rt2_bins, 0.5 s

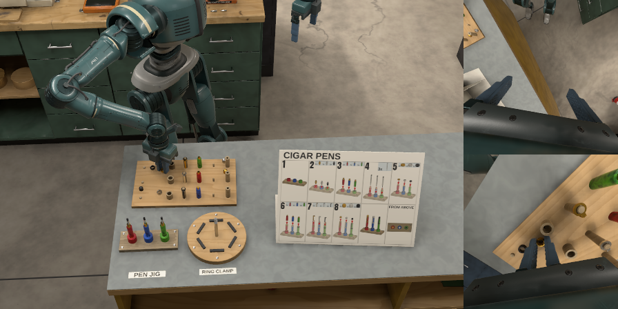R 264 -376 26, 0 0 -100, 99 12 0, 15. L 479 149 375, 0 0 -100, 0 100 0, 110. Base. Camera 1190 -1234 1441, -40 54 -74, 81 58 -1

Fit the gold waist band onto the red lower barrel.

0 129 125 153 128 128 129 228 128 128 128 128 128 128 0 128 128 128
